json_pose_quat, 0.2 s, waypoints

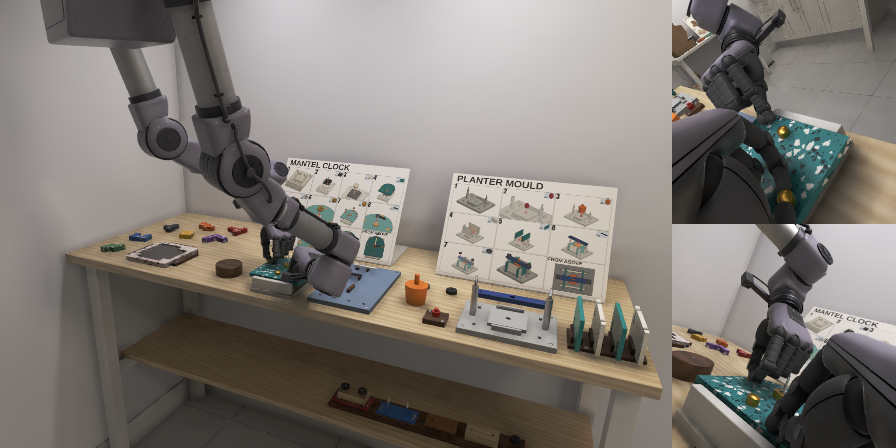R 357 13 49, 0 66 -75, 42 68 60, 0, tips 12 52 120, 20 48 125, 5 44 70, -11 41 62, -27 38 56. L 367 132 42, -14 -4 -99, 0 100 -4, 2, tips 15 -33 108, 22 -56 109, 5 -45 63, -12 -42 57, -28 -40 52. Base. Camera -210 -922 511, 57 77 -28, 80 -59 2
{"right": {"position": [0.357, 0.013, 0.049], "rotation": [0.074, -0.203, -0.913, -0.345], "gripper": 0.000, "thumb": [0.012, 0.052, 0.120], "index": [0.020, 0.048, 0.125], "middle": [0.005, 0.044, 0.070], "ring": [-0.011, 0.041, 0.062], "little": [-0.027, 0.038, 0.056]}, "left": {"position": [0.367, 0.132, 0.042], "rotation": [0.071, -0.002, -0.997, 0.022], "gripper": 0.002, "thumb": [0.015, -0.033, 0.108], "index": [0.022, -0.056, 0.109], "middle": [0.005, -0.045, 0.063], "ring": [-0.012, -0.042, 0.057], "little": [-0.028, -0.040, 0.052]}, "base": [0.000, 0.000, 0.000]}

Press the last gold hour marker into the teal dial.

{"right": {"position": [0.354, 0.017, 0.041], "rotation": [0.076, -0.205, -0.915, -0.340], "thumb": [0.016, 0.047, 0.122], "index": [0.020, 0.041, 0.123], "ring": [-0.012, 0.041, 0.061]}, "left": {"position": [0.364, 0.135, 0.039], "rotation": [0.072, -0.002, -0.997, 0.021], "gripper": 0.000, "thumb": [0.019, -0.057, 0.094], "index": [0.020, -0.034, 0.093], "ring": [-0.012, -0.042, 0.056], "little": [-0.028, -0.041, 0.051]}}
